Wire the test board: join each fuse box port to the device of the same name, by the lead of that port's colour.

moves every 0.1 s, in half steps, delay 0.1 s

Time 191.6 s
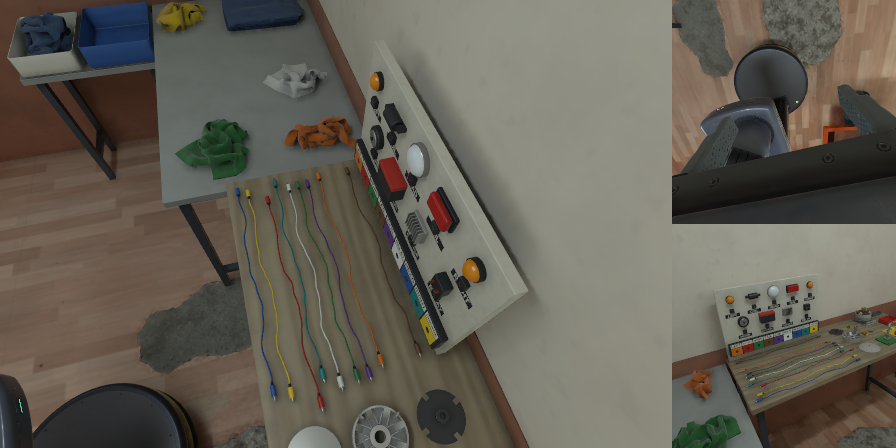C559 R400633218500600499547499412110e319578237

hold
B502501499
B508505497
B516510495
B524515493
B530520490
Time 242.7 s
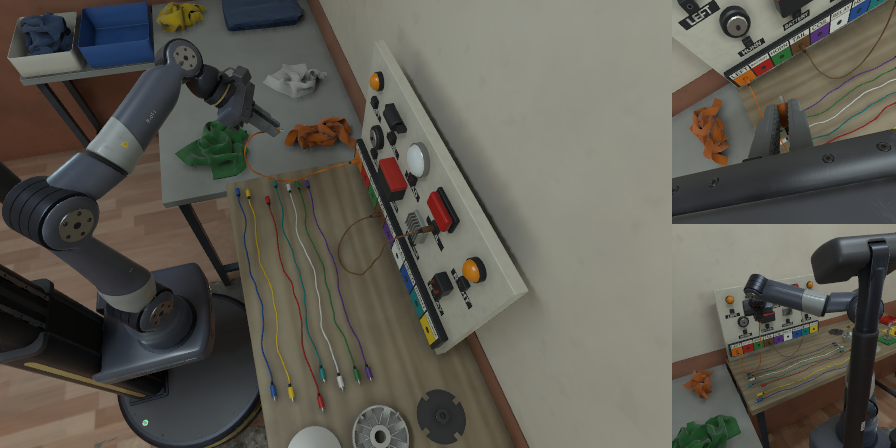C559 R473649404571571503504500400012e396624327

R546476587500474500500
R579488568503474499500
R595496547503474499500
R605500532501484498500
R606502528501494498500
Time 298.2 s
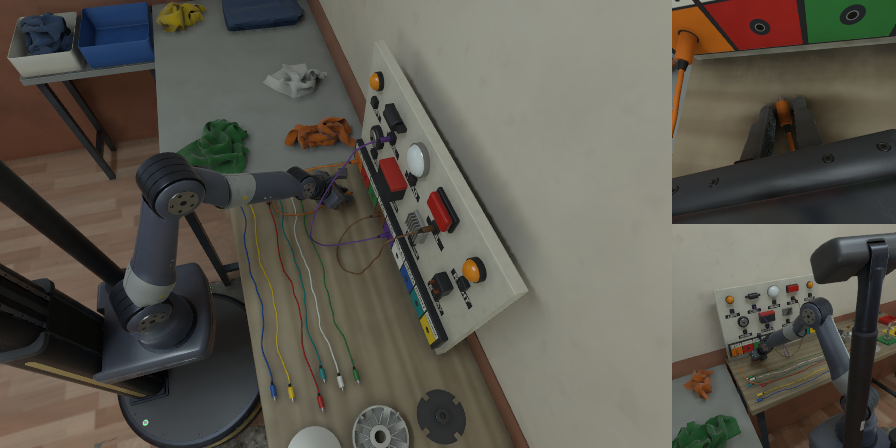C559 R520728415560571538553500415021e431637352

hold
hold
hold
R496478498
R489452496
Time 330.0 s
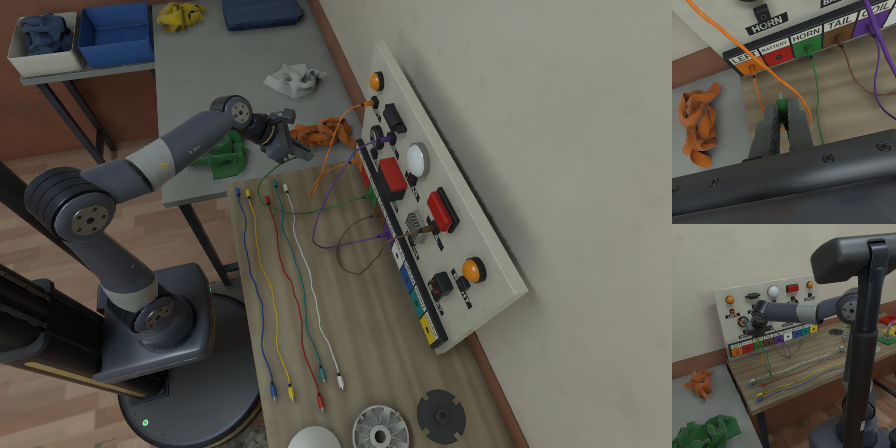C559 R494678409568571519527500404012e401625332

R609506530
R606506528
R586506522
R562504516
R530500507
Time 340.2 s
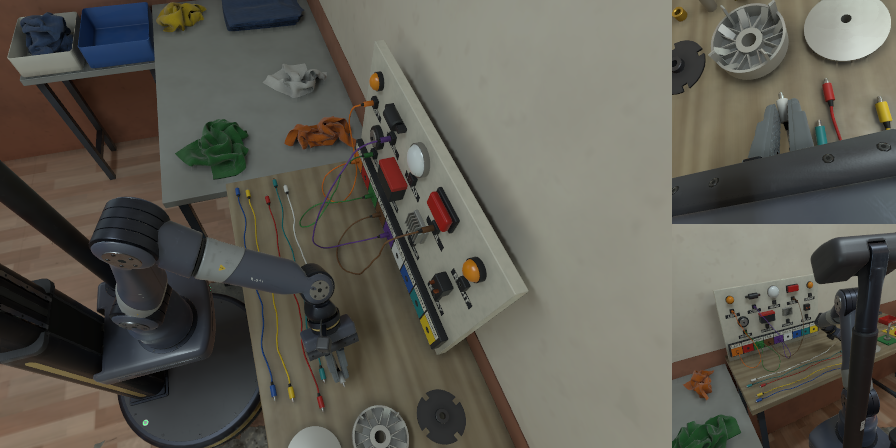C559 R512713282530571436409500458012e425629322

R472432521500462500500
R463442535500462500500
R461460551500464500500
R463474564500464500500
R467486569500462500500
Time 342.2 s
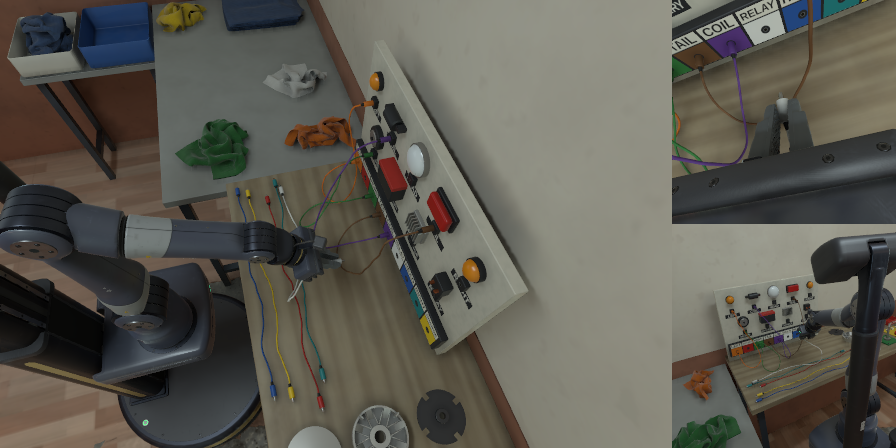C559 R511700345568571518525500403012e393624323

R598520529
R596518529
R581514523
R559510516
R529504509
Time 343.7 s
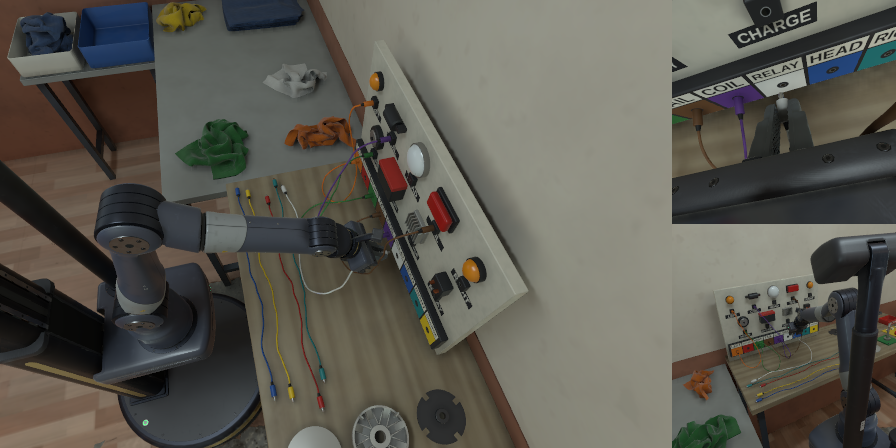C559 R538705353567571520528500404012e423629328

hold
hold
R504516500
R508534502
R511540501
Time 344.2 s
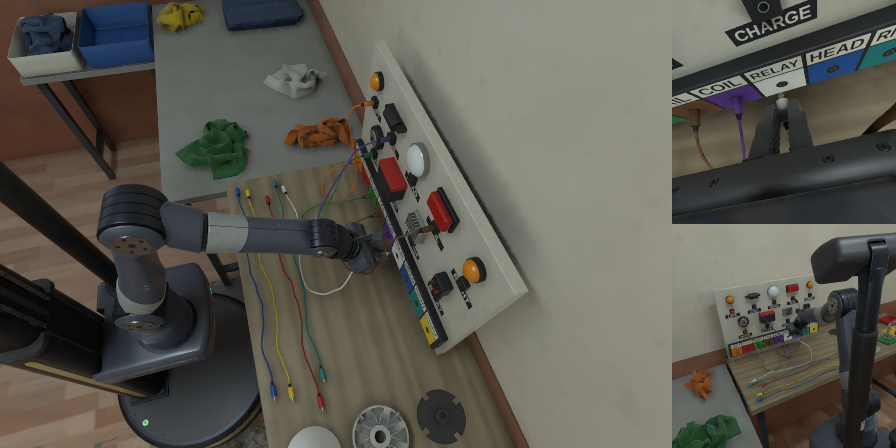C559 R539708353567571520528500404012e424629329

R512532502
R516522504
R518510505
R516504504
R514500503
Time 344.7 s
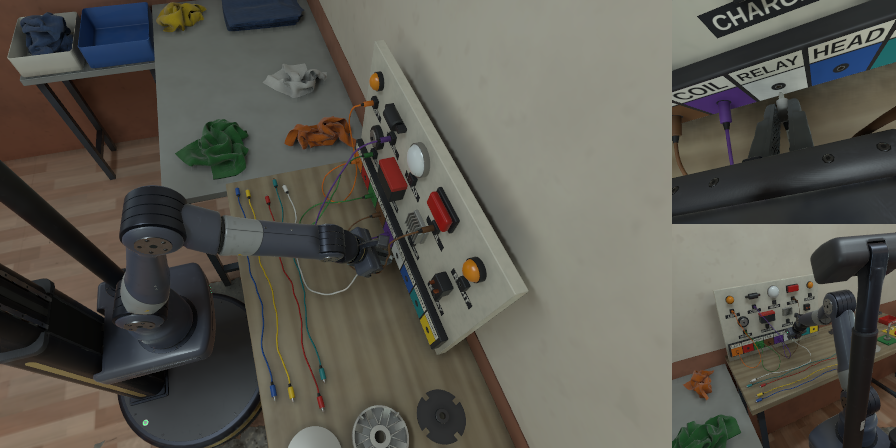C559 R543714355567571520528500404012e431632330

R514498503
R514498503
R516498504
R518498505
R522500505
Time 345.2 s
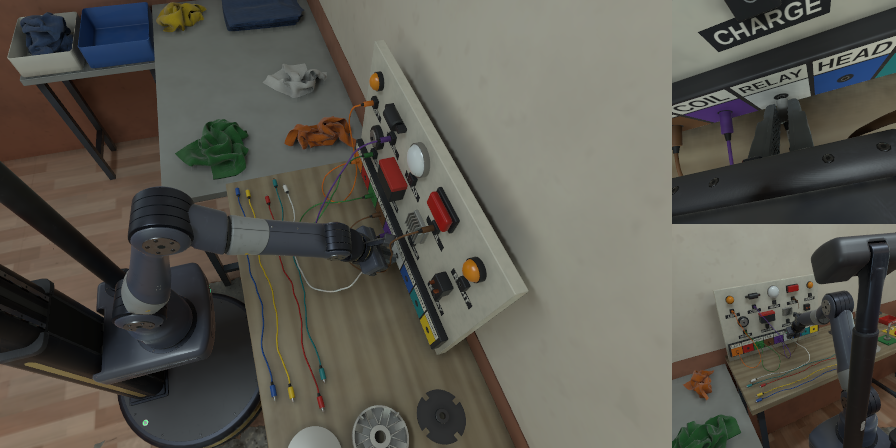C559 R546714355567572520528500404012e434633331

R526500507
hold
hold
R506500501501500494500
R496500498
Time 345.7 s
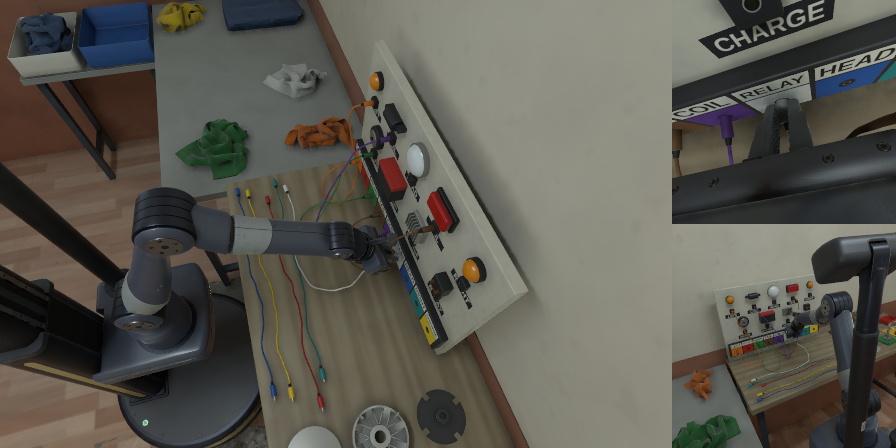C559 R547714356566572520528500404012e435634331

R495498497
hold
R496498498
hold
R496498498500500500511
hold
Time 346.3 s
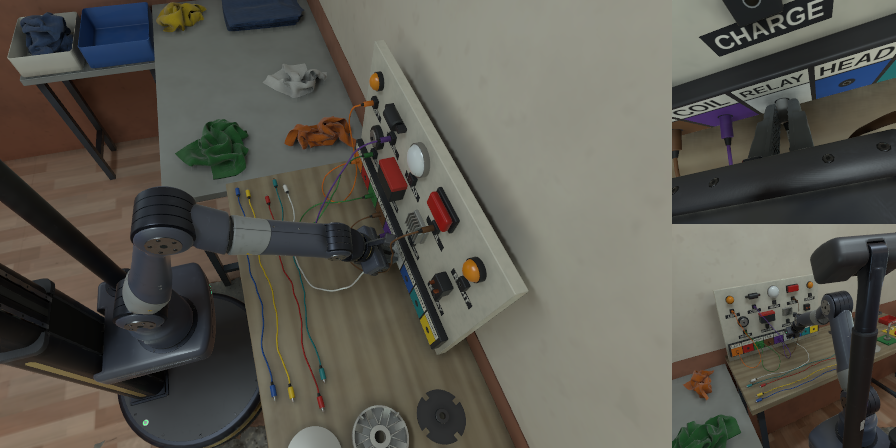C559 R547714356568571520528500404012e434634331

hold
hold
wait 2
R479486493
R453474486
R428462477
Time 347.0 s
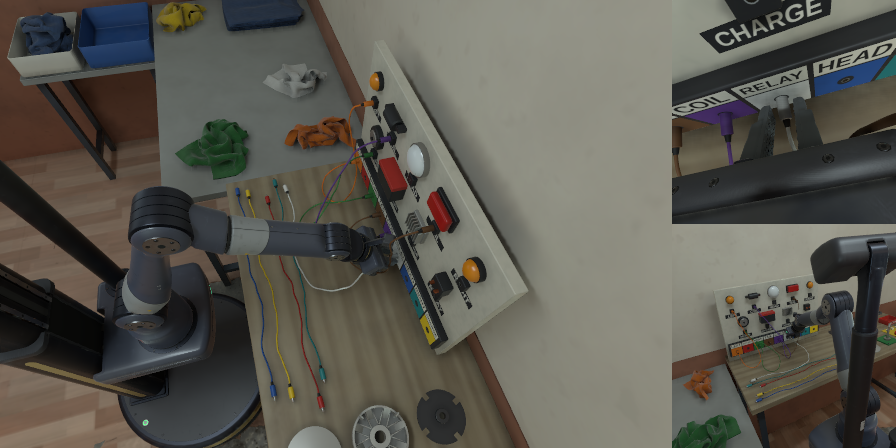C559 R545714355568571520528500404023e432633330

R411462472
R398462470
R396466469
R403470470499490502500
R409474471499478502500
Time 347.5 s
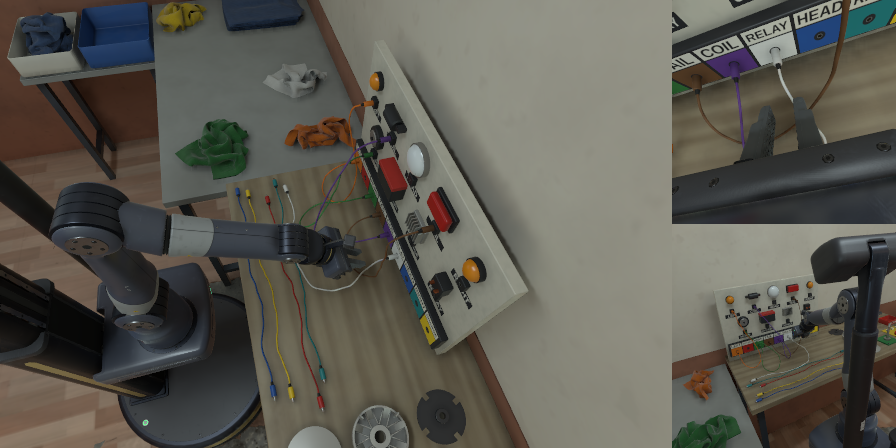C559 R521704348568570520528500404023e407625325

R417476477500470500500
R420478484500464500500
R420478497500460500500
R423482512502460501500
R427486533502460501500
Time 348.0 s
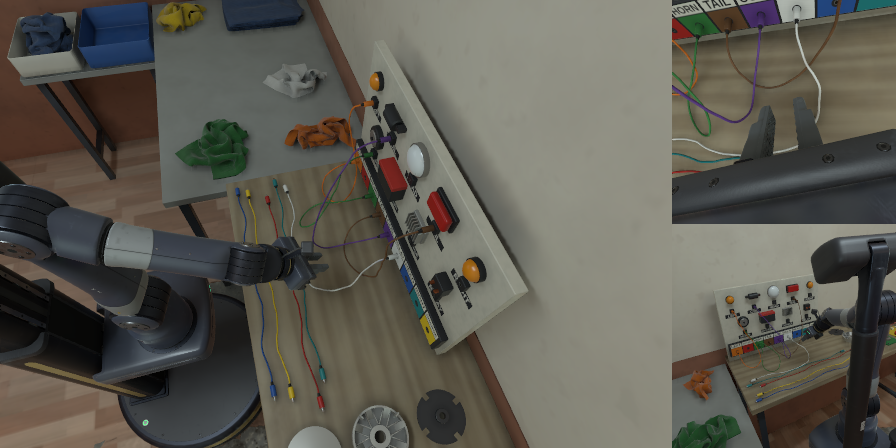C559 R498698344560571537553499415023e386624323

R437492550500460500500
R449498564500460500500
R461504572500460500500
R470506577500460500500
R475506580499462502500
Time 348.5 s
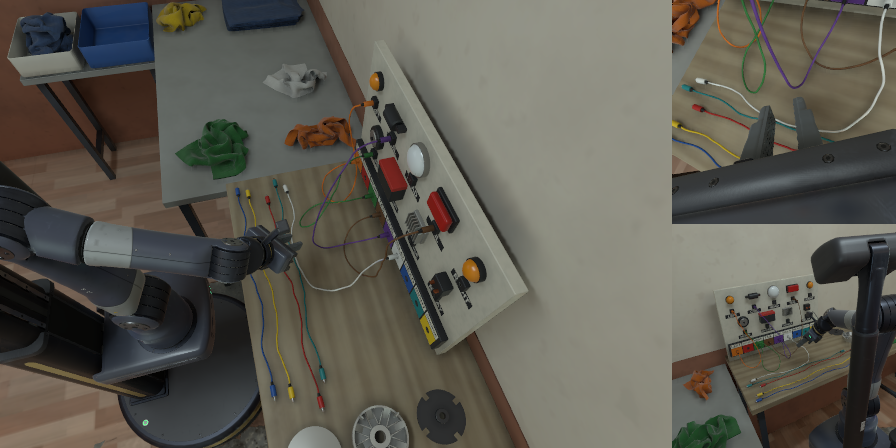C559 R482697358543570557580499440023e379625323

R477508581501462503500
R478508579502460501500
R476508578501460498500
R475506580501462498500
R475506580502462501500
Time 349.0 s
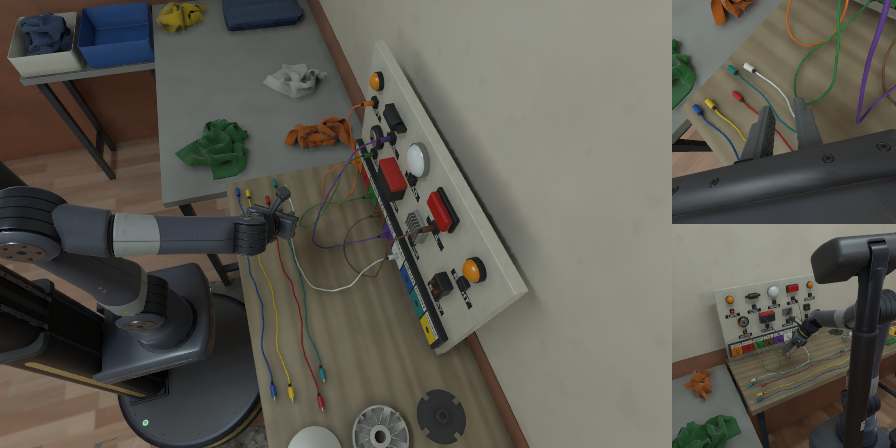C559 R476699379519571568596500473023e390624322

R478508579502462501500
R477508581500460500500
R478510579500462500500
R481516576502462501500
R484526576502462501500
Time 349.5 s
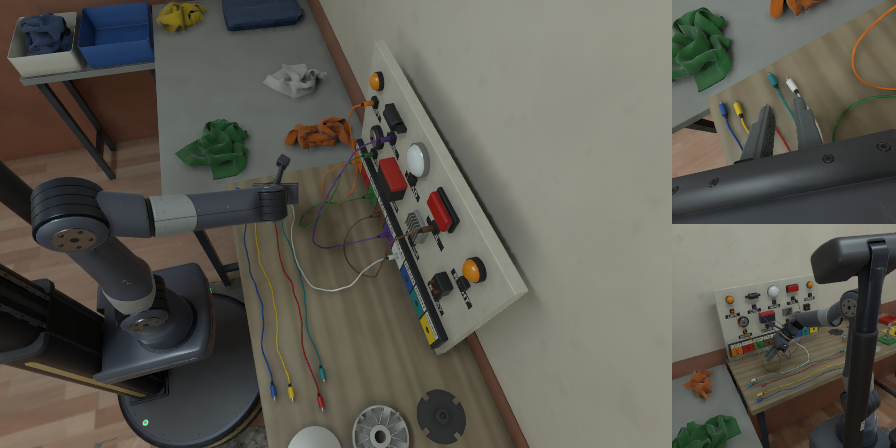C559 R470701401494571570600500509023e404625328

R491540570502462501500
R501550562501466498500
R509554541501480498500
R513548523
R510528507
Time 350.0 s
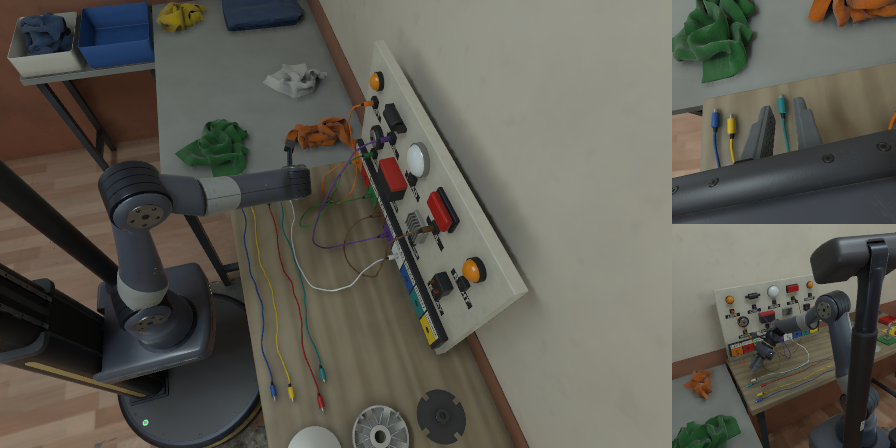C559 R469713419473571565592500539023e422630341

hold
hold
R499498497
R500502496
R506520494
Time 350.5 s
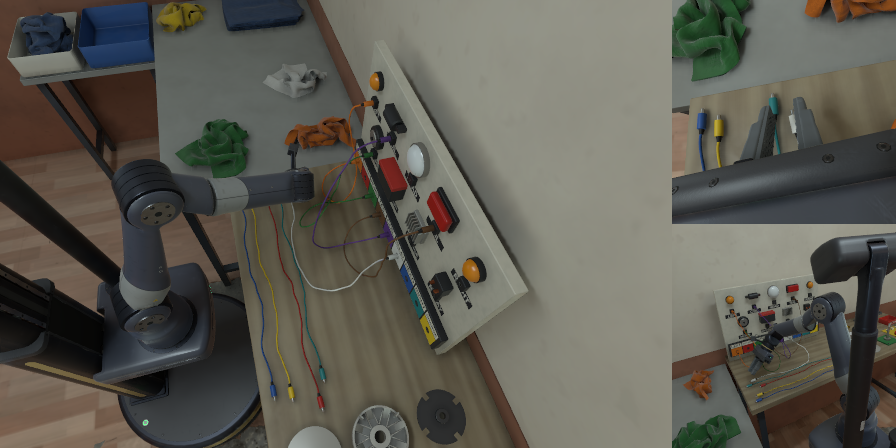C559 R470716420473571565592500539023e425632343

R508540493
R507544495
R503538495
R500532496500502500500
R499524497
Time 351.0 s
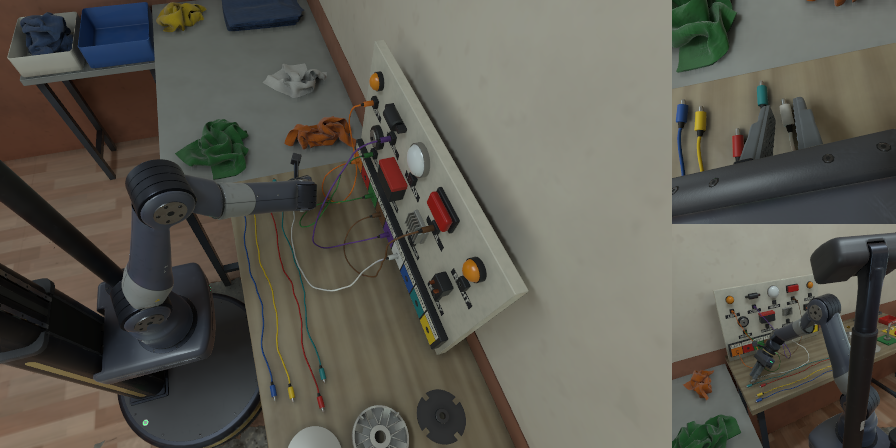C559 R471725419473571565592500539023e429634345

R498512499500500500500
hold
hold
R501498498500500500477
hold
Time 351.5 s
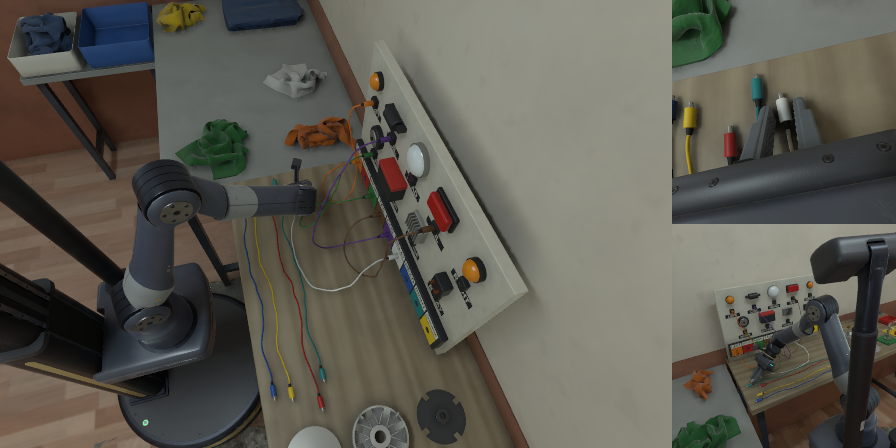C559 R471729419473571565592500538023e431635346

hold
R498498499
hold
hold
hold
R500476496
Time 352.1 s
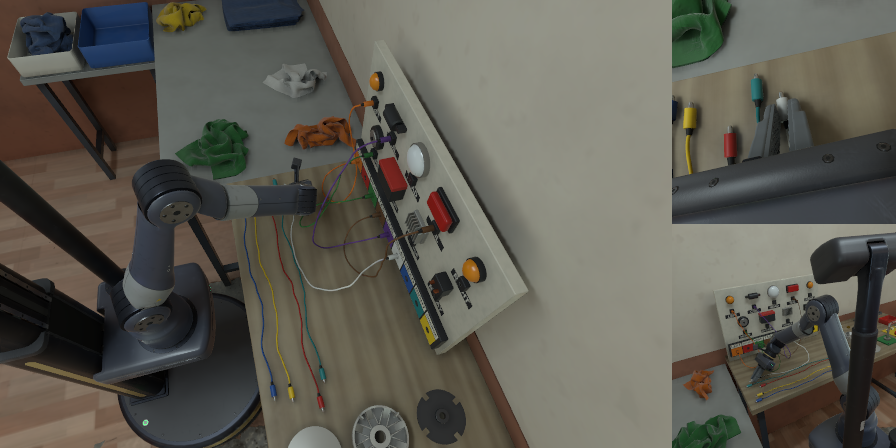C559 R471728419473571565592500538012e431635346

R500448491500502500500
R504420480500514500500
R507406465500528500500
R511410442500534500500
R517422423500536500500
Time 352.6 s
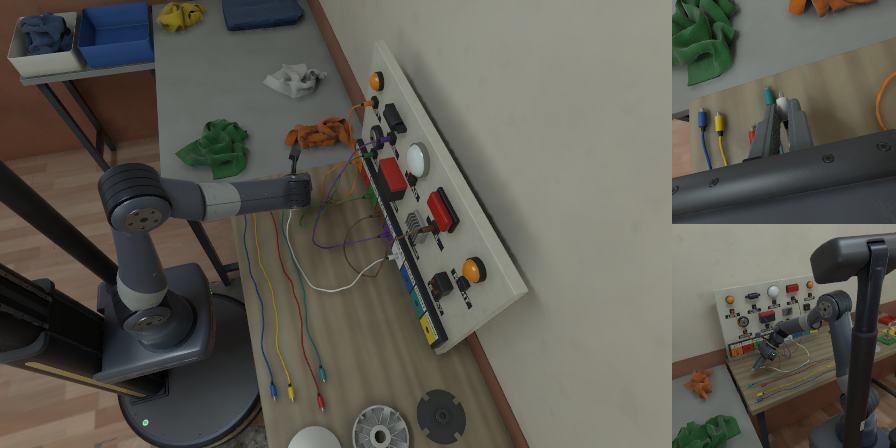C559 R472714415480571568596500528012e421630339

R523442408500536500500
R523460399500534500500
R523468394500536500500
R526472394500536500500
R526474394500536500500
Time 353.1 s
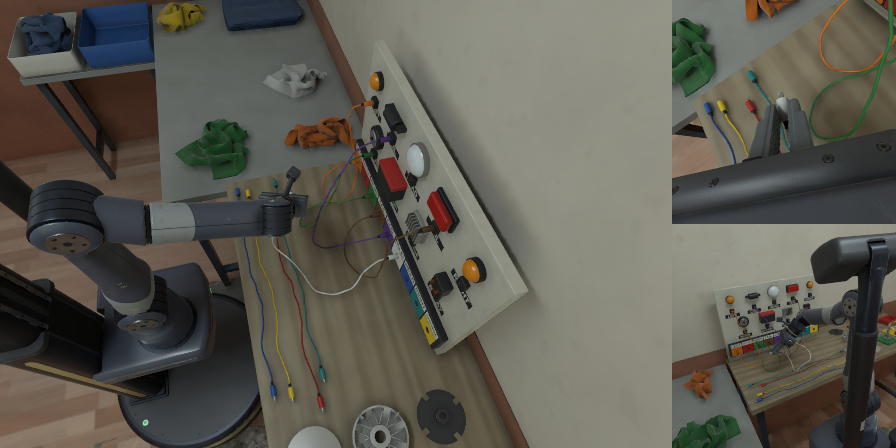C559 R478699390504570571600500494012e402624326

R527476392499536502500
R526474389499538502500
R527474387498536499500
R526474389498536499500
R528474390500538500500
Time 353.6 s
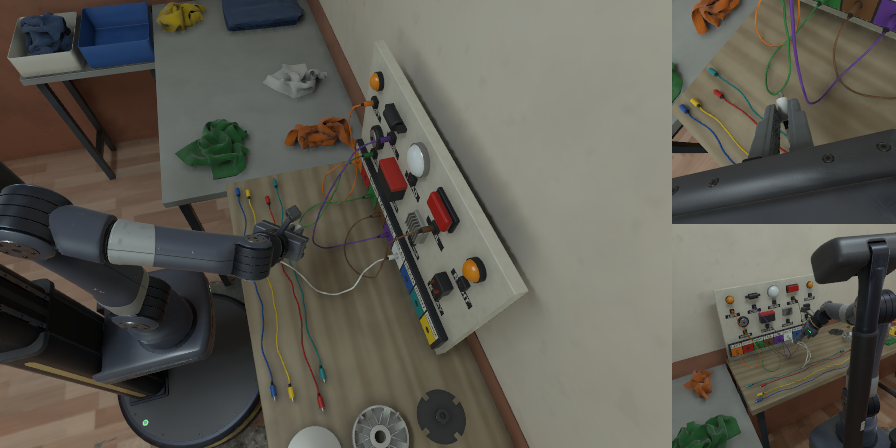C559 R485692361527570566592500461012e389624323

R528474390500538500500
R529474388498538499500
R529474388497536501500
R531474389499536502500
R539474391500538500500
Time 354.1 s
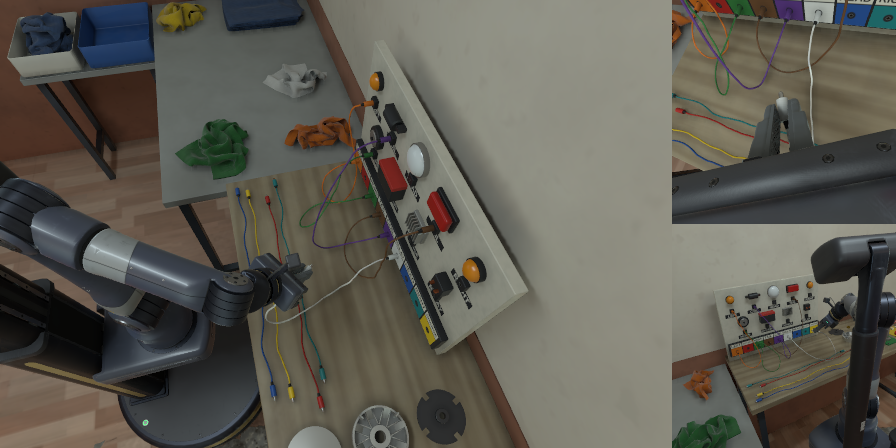C559 R492684328550571550571500430012e385624326

R549476397498538499500
R572480418498538499500
R595486442500538500500
R608494477500538500500
R613500507500536500500
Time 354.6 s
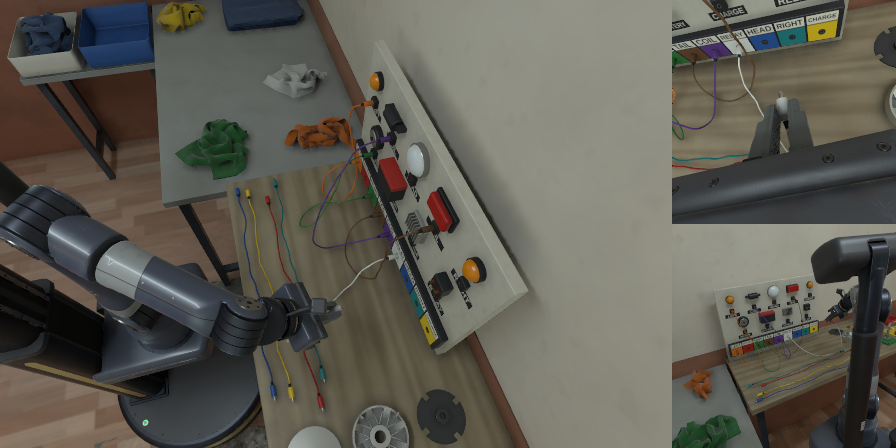C559 R510678307564571530542500409012e395624323

R611504526500524500500
R613506532
R611506535501502498500
R606506535
R587506529498500499500
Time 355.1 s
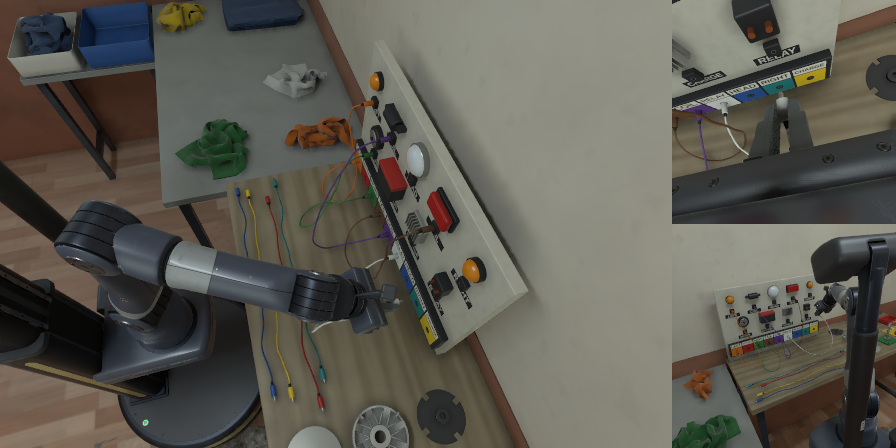C559 R539679313568571520528501404012e416627318

R564506521
R532502513
R509500505501500498500
hold
hold
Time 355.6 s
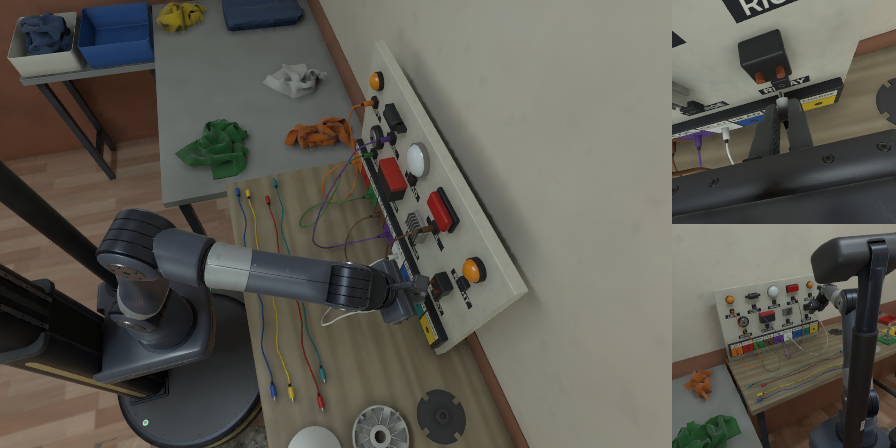C559 R551680317568571520528500404012e428631318

R504516502
R507532504501500498500
R511538504
R511534504499500497500
R515524506501500498500
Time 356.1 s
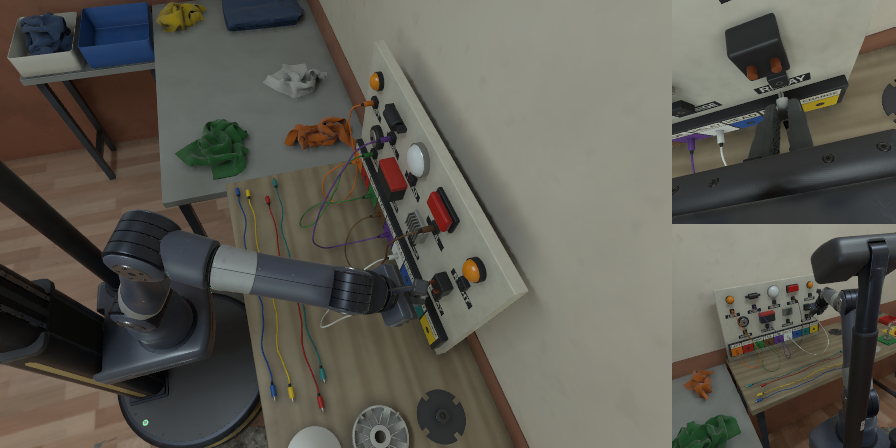C559 R553686317569570520528500404012e430632318

R517510507
R516502504
R514500503
R514498503
R513498505
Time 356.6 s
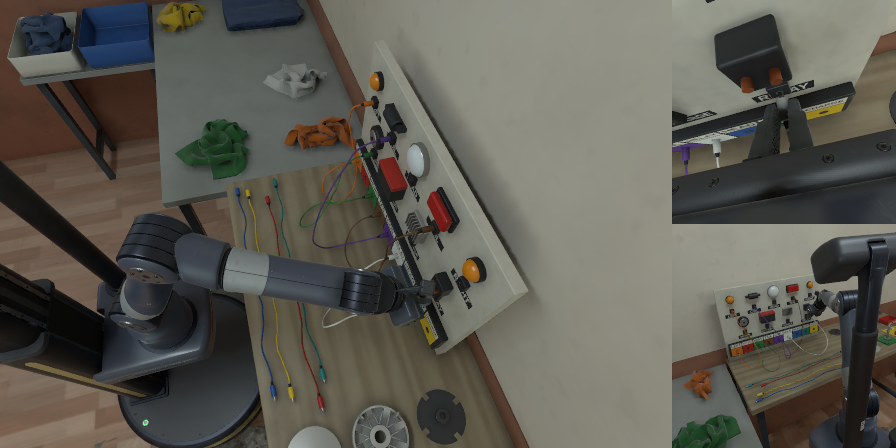C559 R557689319569569520528500404012e434634318

R516498504
R520500504
R524500506
R526500507
hold
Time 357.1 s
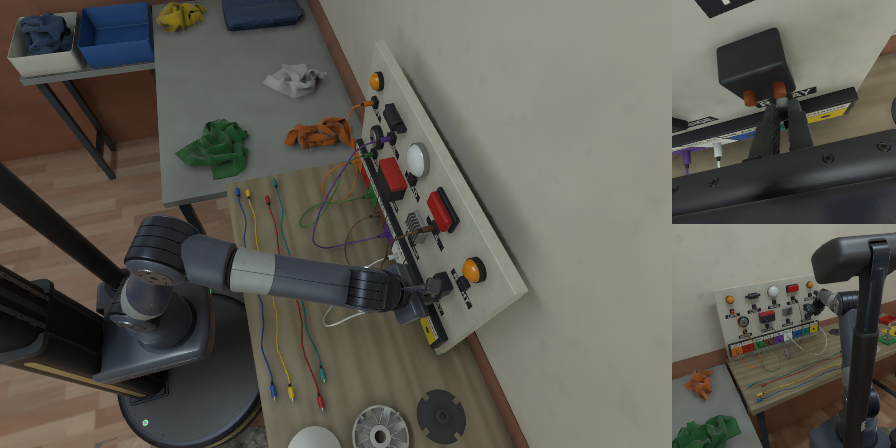C559 R559689319568571520528500404012e437635318

hold
R506500501
R496500498
R495500497
hold
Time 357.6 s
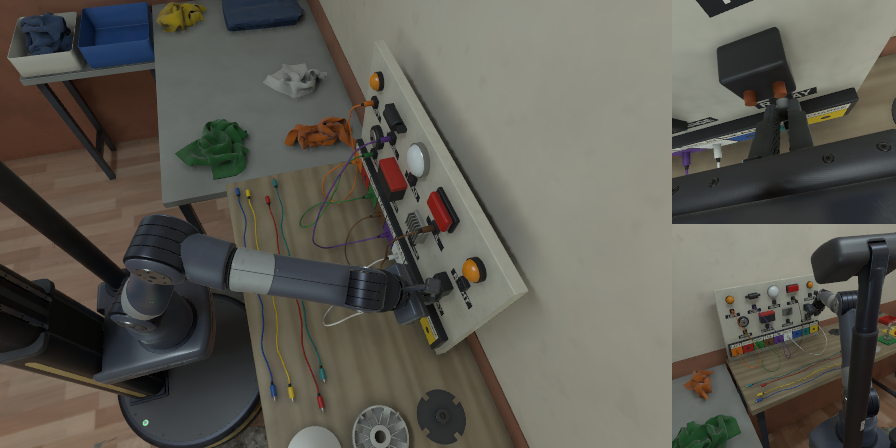C559 R559689319569570520528500404012e437635318

hold
R496500498500500500511
hold
hold
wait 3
R498496499
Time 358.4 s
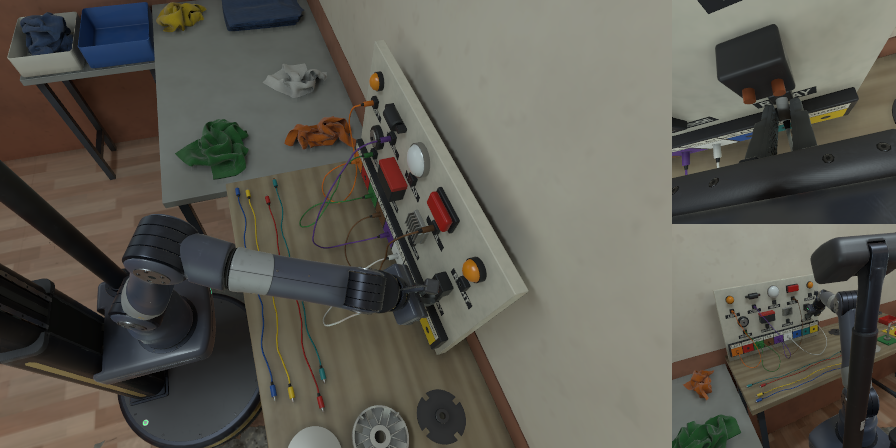C559 R559689319569569521528500404020e436634318

hold
hold
hold
R478488495
R453478486
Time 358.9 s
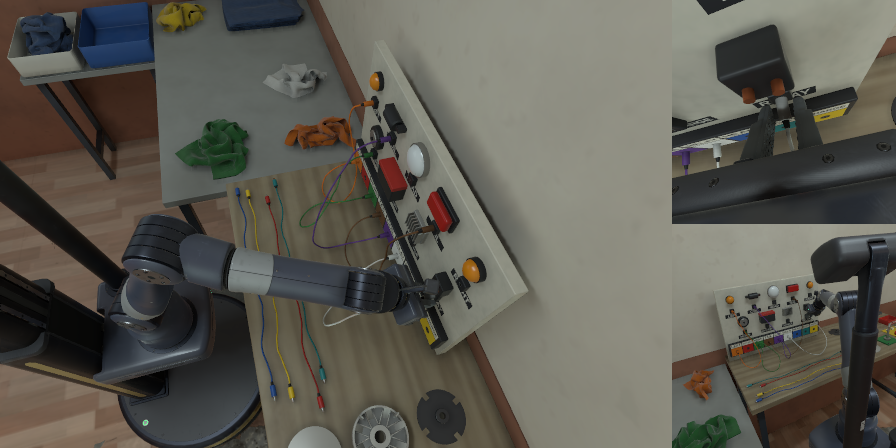C559 R558689319569569520528500404023e436634318

R427472476
R408474473
R400478471
R402486471
R411492472500508500500
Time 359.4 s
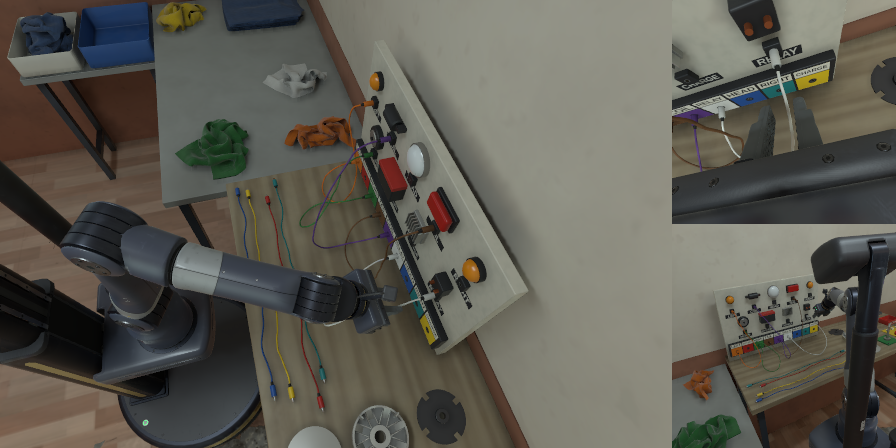C559 R539683314569569520528500404023e418627318

R422494476499516502500
R439496483499526502500
R451496485499534502500
R458498486499536502500
R458498486501536503500
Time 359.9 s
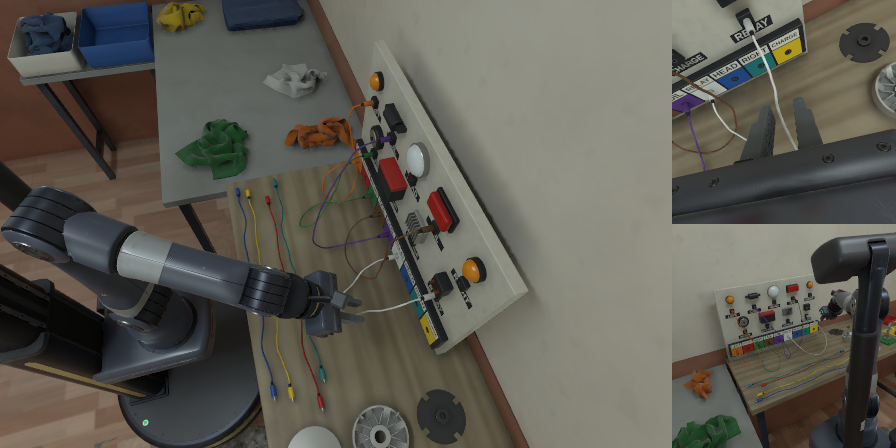C559 R519682308572569505507500400023e398624322

R458500484501538503500
R459504482499538502500
R462506482500536500500
R461508479500536500500
R462512477502538501500
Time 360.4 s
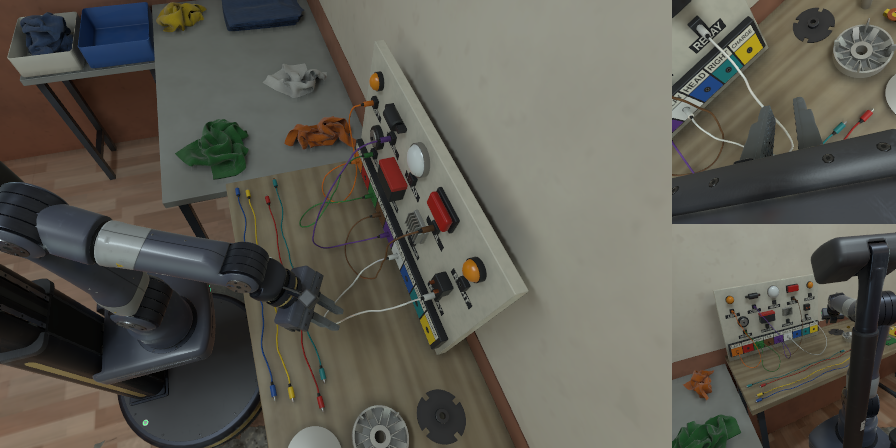C559 R509682304570570483476500403023e386624324

R468518476502538501500
R474524472499538502500
R481528472499538502500
R490532472500538500500
R496534473500538500500
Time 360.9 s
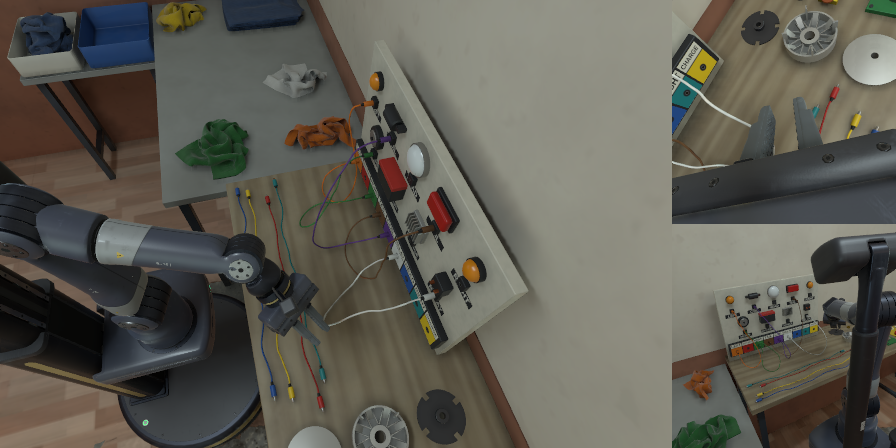C559 R500688296558570459442500419023e385624323

R501536473500538500500
R503538477502538501500
R504540480502536501500
R504540480500536500500
R502540483500536500500
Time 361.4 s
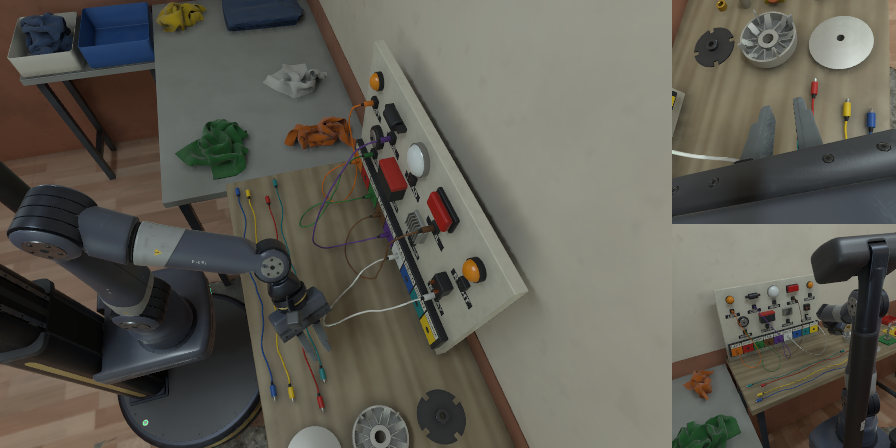C559 R501698290540570442418500443023e399624323

R503542486500538500500
R502546488500536500500
R501550489502530501500
R500552491502518501500
R498552495
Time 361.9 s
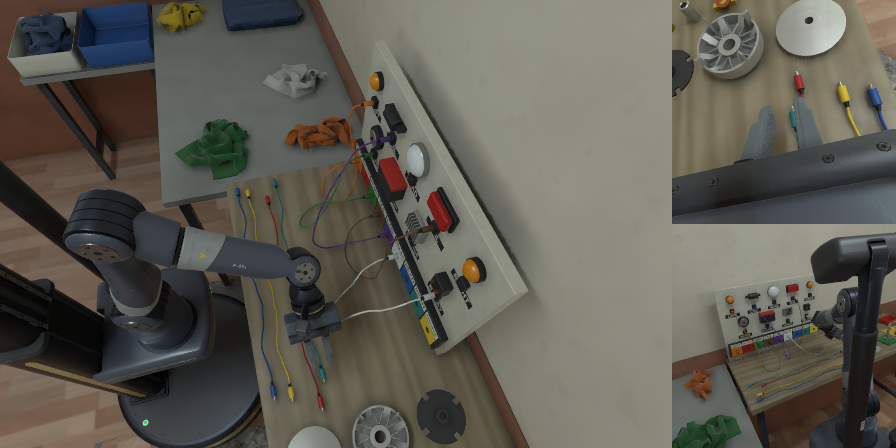C559 R502711287521571433404500471023e416627324

R499532497
R498510499500500500500
hold
hold
R500522496500500500497
R501542494
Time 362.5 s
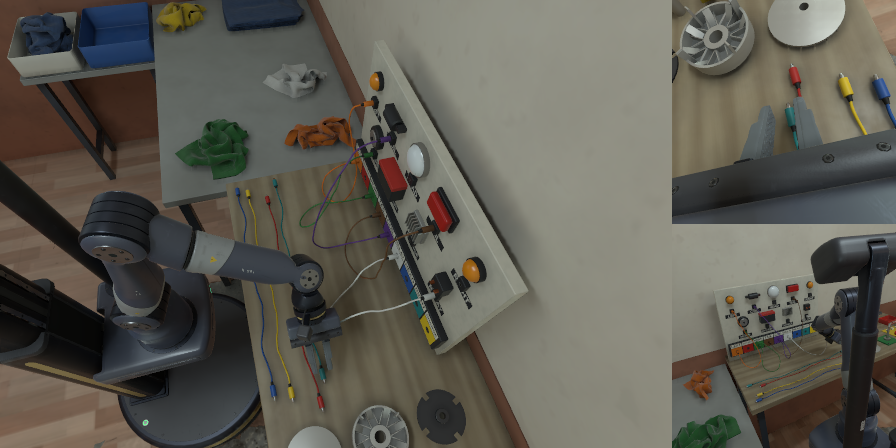C559 R502716286519571432404500472023e421628324

R503546495
R499536497
R498530499
R498524499
R500512500
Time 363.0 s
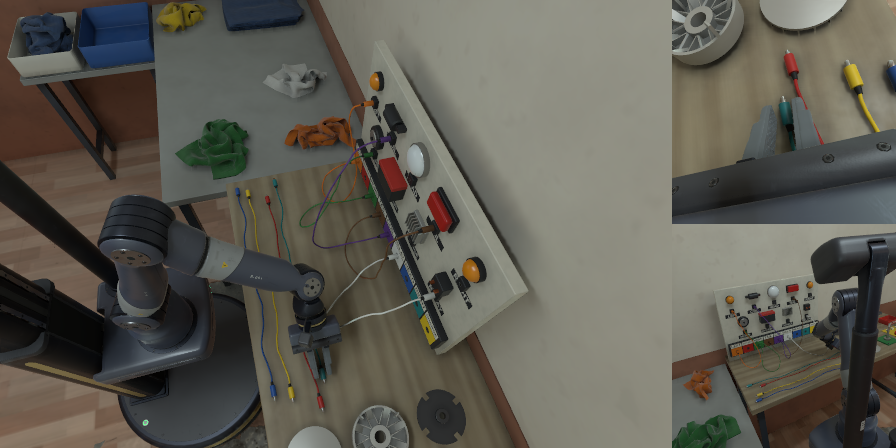C559 R502726285519571432404500473020e427630324

hold
R500500500
R498500499500500500480
hold
hold
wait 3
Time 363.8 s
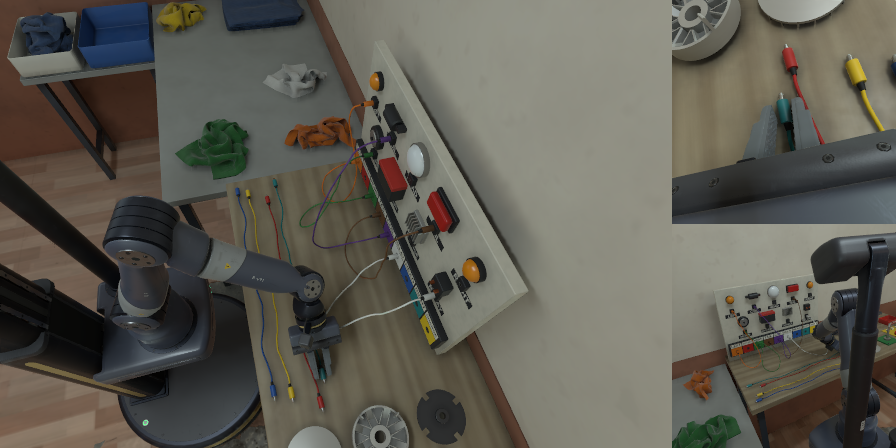C559 R502728285519571432404500473015e428631324

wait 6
R500500500
hold
hold
R500476500
R499452502500496500500
R498444504500484500500
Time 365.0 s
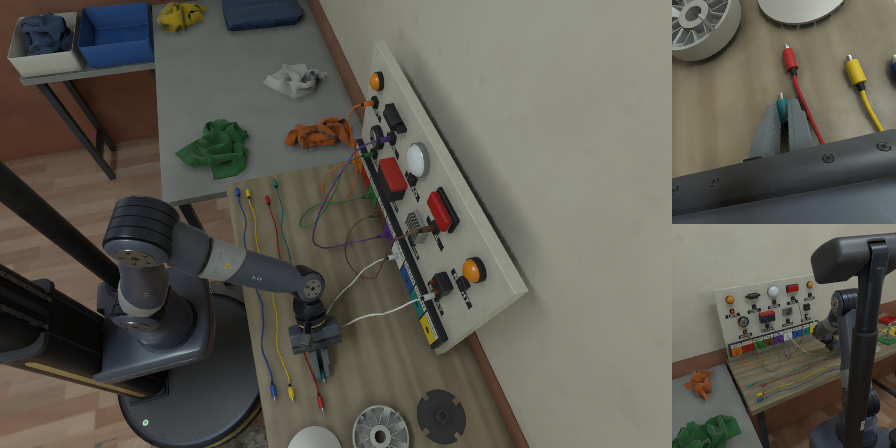C559 R502727285519571432404500472011e427630324

R500452504500470500500
R499454506500464500500
R497454510501462498500
R496456511501462498500
R495456513500462500500
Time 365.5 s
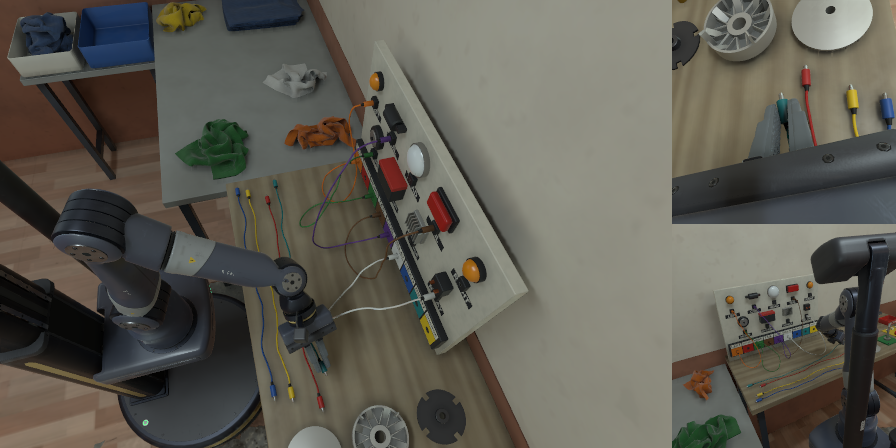C559 R502713287536571440414500449011e411625323

R496460520500464500500
R494464524500464500500
R494468528500462500500
R493470535500462500500
R495476538500462500500
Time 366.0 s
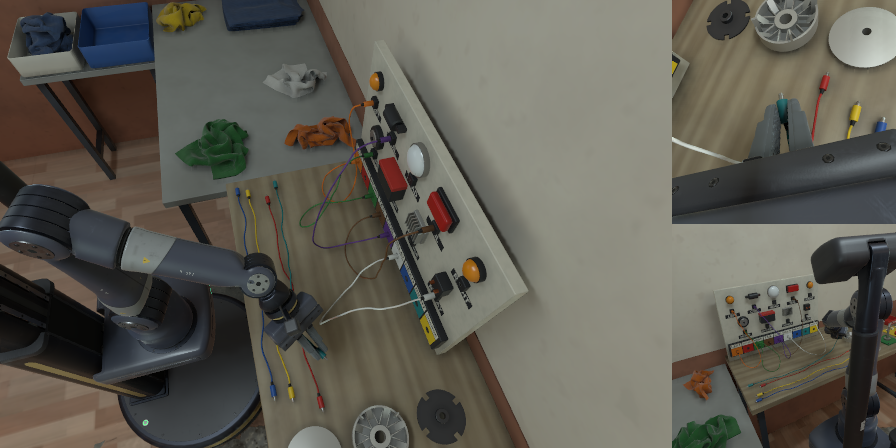C559 R500703293555571456437500422011e394624323

R501482539500462500500
R510488540500462500500
R518492537500462500500
R527494533501462498500
R534498530501462498500
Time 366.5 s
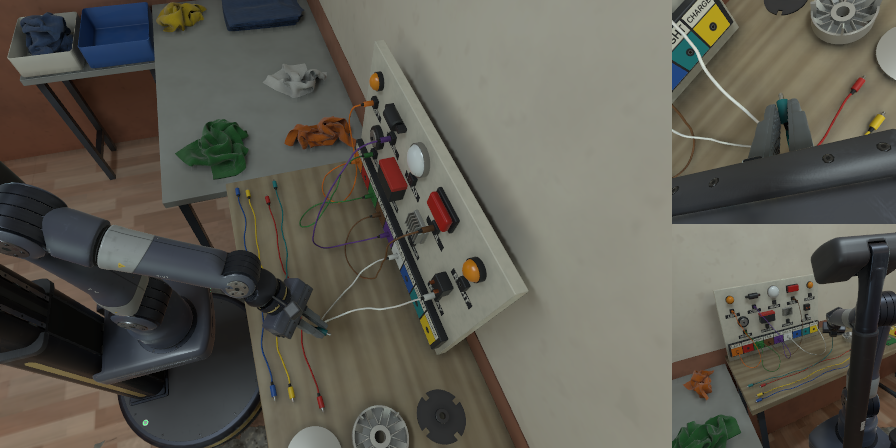C559 R502699304567571477468500405011e386624324

R538500526500462500500
R540502522500462500500
R542504518500462500500
R541506518500460500500
R542506516500460500500
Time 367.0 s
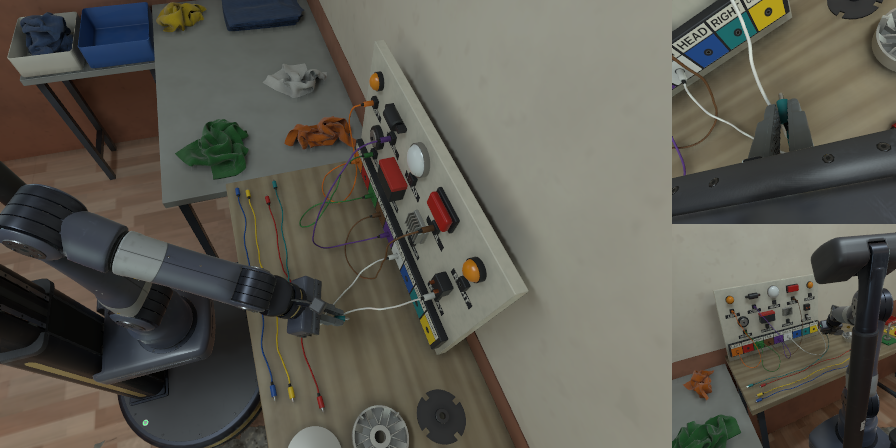C559 R512699310570571501502500400011e395624323

R546506516501464498500
R564512521501476498500
R586518526498488499500
R596520529
R596518529
